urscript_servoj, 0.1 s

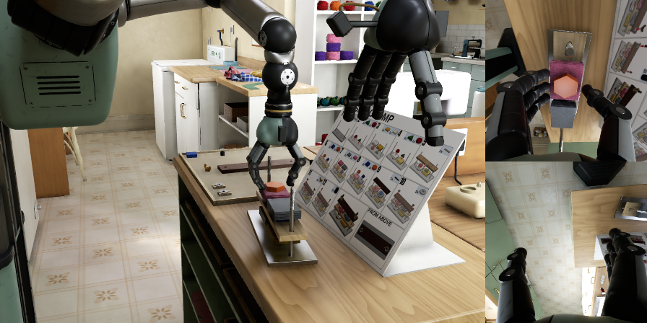R joints 150 56 -139 113 -83 29 45, 456 -372 342, 0 0 -100, 0 100 0, 126, tips 0 -75 145, 23 74 147, 0 74 147, -23 74 147. L joints 102 19 -116 106 -66 6 -14, 469 67 118, -2 0 -100, 99 -16 -2, 51, tips 0 35 145, 23 -33 147, 0 -34 147, -23 -34 147. Torso joints 812. Base. Camera 96 -875 461, 29 91 -28, 95 -30 0
servoj([2.6170, 0.9703, -2.4229, 1.9737, -1.4494, 0.5061, 0.7934]) # right
rq_move(0) # right
set_thumb([0.000, -0.075, 0.145]) # right
set_index([0.023, 0.074, 0.147]) # right
set_middle([0.000, 0.074, 0.147]) # right
set_ring([-0.023, 0.074, 0.147]) # right
servoj([1.7732, 0.3239, -2.0203, 1.8454, -1.1546, 0.1040, -0.2378]) # left
rq_move(152) # left
set_thumb([0.000, 0.035, 0.145]) # left
set_index([0.023, -0.033, 0.147]) # left
set_middle([0.000, -0.034, 0.147]) # left
set_ring([-0.023, -0.034, 0.147]) # left
set_torso([0.812])
set_base([0.000, 0.000, 0.0000])

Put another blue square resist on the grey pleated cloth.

servoj([2.6180, 0.9715, -2.4229, 1.9752, -1.4498, 0.5057, 0.7938]) # right
servoj([1.8287, 0.3392, -1.9790, 1.8757, -1.1971, 0.1573, -0.2204]) # left
rq_move(162) # left
set_thumb([0.000, 0.033, 0.145]) # left
set_index([0.023, -0.031, 0.147]) # left
set_middle([0.000, -0.032, 0.147]) # left
set_ring([-0.023, -0.032, 0.147]) # left
set_base([0.000, 0.000, -0.0002])
